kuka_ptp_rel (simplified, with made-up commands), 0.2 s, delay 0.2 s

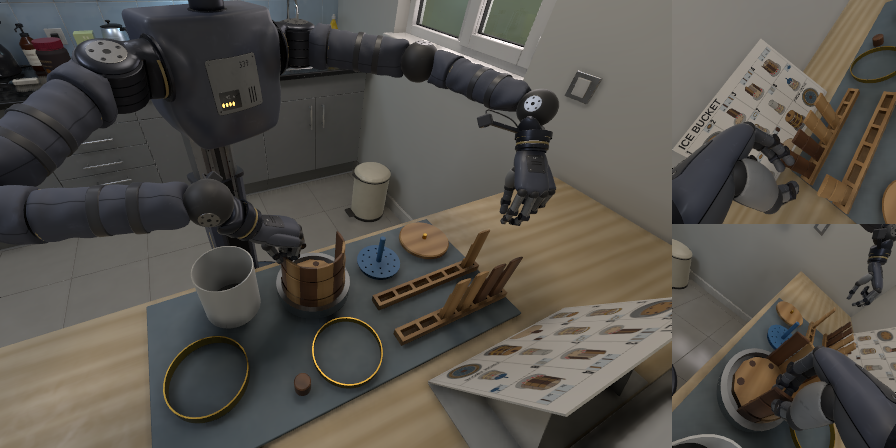R joints 67 60 -81 120 85 -48 -16, 433 -132 1035, 1 4 -100, 32 95 5, 3, tips 15 38 124, 24 56 126, 6 55 126, -10 43 56, -22 42 51. L joints 88 34 -91 45 117 -60 -48, 718 265 1101, 0 0 -100, -64 77 0, 18, tips 15 -30 125, 24 -64 126, 6 -63 125, -10 -40 66, -21 -39 59. Torso joints 819. Base. Camera 802 -388 1530, -50 55 -67, 72 70 5

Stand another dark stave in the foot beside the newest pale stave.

R: GRIP(6.2)
R: SET_thumb({thumb_x -0.4, thumb_y -9.5, thumb_z 2.2})
R: SET_index({index_x 1.0, index_y 6.2, index_z 1.3})
R: SET_middle({middle_x 0.1, middle_y 5.3, middle_z 1.9})
L: PTP_REL {A1 0.01, A2 0.03, A3 0.00, A4 0.05, A5 -0.01, A6 0.01, A7 0.03}
L: GRIP(18.4)
